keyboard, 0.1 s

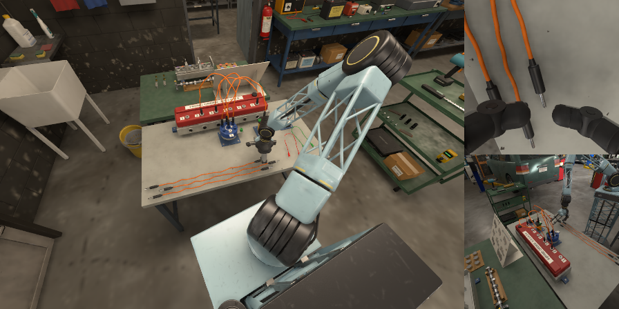R 184 906 655, 4 99 10, -3 -10 99, 21, tips 0 -23 158, 30 124 157, 0 21 160, -30 124 157. Base. Camera 974, 0 81 59, 100 0 0

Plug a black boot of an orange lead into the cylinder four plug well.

> a1 f1 x1
